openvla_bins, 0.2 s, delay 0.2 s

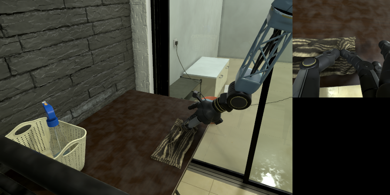R 185 115 953, -54 45 71, 55 -46 70, 0, tips 0 -16 176, 30 97 175, 0 6 179, -30 97 175. Camera 1299, -5 -90 -43

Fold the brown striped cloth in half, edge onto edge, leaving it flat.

128 128 128 128 128 128 0 128 128 128 128 128 128 128 128 128 128 128 128
